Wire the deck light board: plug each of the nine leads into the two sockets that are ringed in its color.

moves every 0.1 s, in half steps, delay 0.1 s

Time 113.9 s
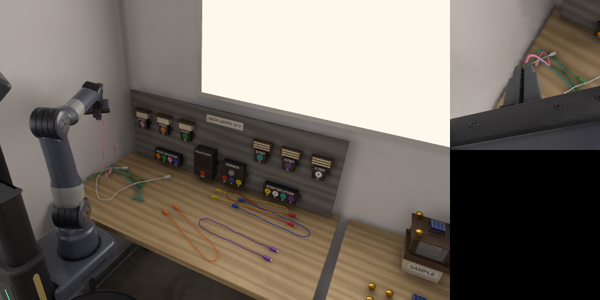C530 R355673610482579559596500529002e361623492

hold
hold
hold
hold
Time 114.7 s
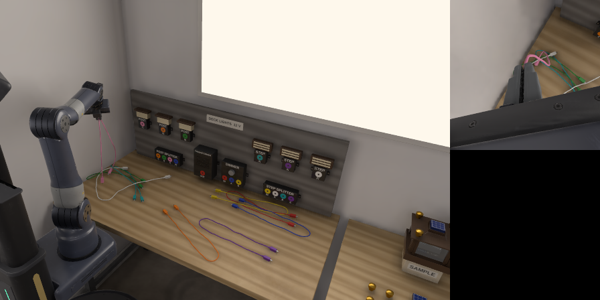C530 R355673610482579559596500529002e361623492

hold
hold
hold
hold
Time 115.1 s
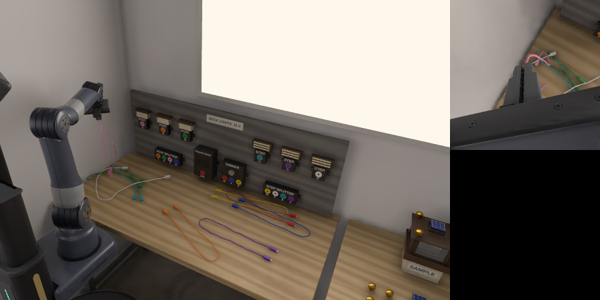C530 R355673610482579559596500529002e361623492

hold
hold
hold
hold
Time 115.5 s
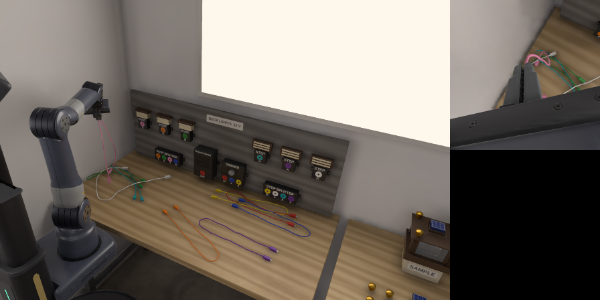C530 R355673610482579559596500529002e361623492

hold
hold
hold
hold
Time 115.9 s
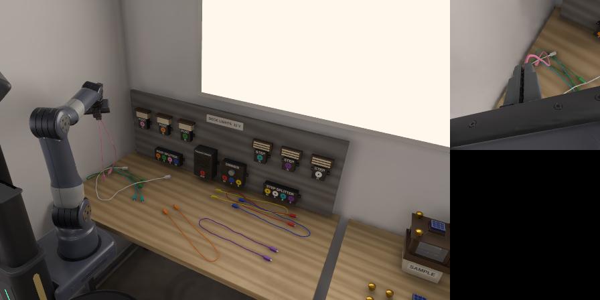C530 R355673610482579559596500529002e361623492

hold
hold
hold
hold
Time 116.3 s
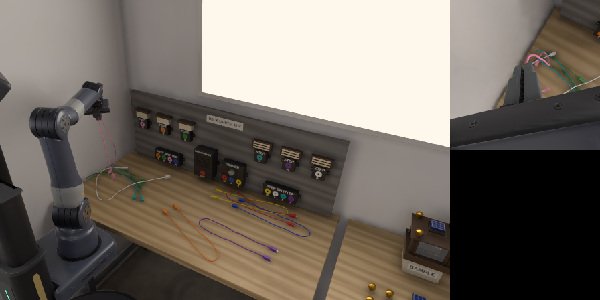C530 R355673610482579559596500529002e361623492

hold
hold
hold
hold
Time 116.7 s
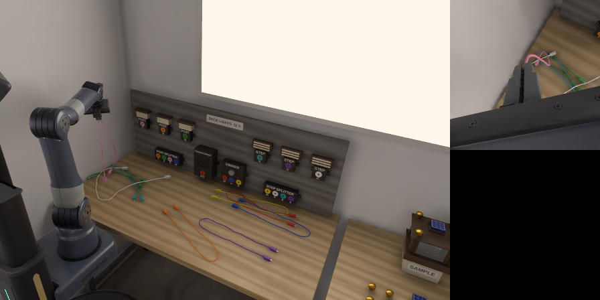C530 R355673610482579559596500529002e361623492

hold
hold
hold
hold
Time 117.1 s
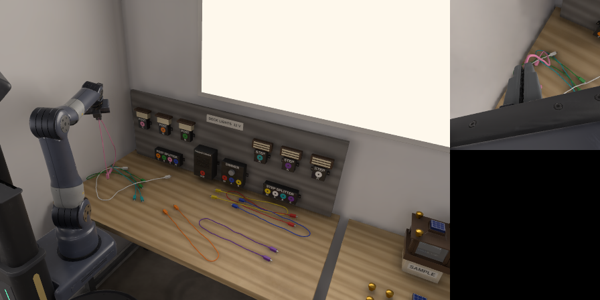C530 R355673610482579559596500529002e361623492

hold
hold
hold
hold
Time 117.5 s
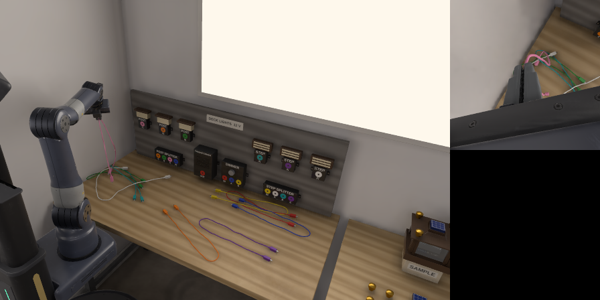C530 R355673610482579559596500529002e361623492

hold
hold
hold
hold
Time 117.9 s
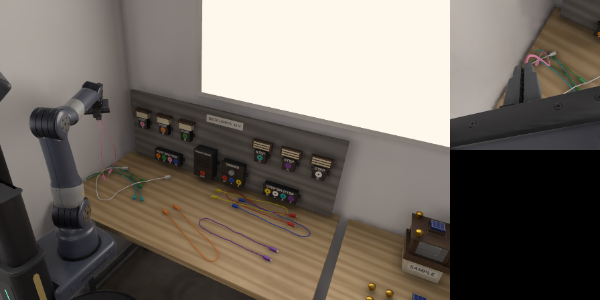C530 R355673610482579559596500529002e361623492

hold
hold
hold
hold
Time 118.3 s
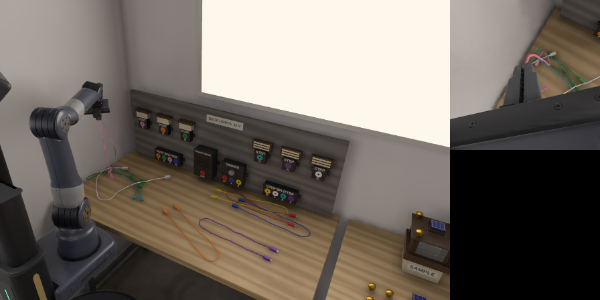C530 R355673610482579559596500529002e361623492

hold
hold
hold
hold
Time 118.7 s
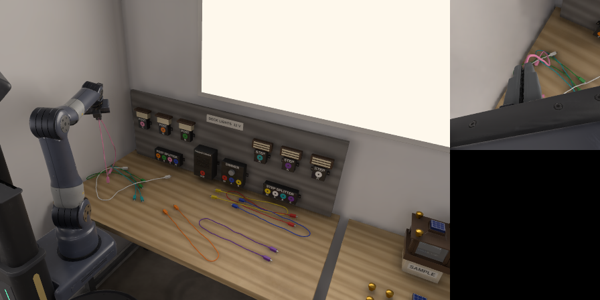C530 R355673610482579559596500529002e361623492

hold
hold
hold
hold
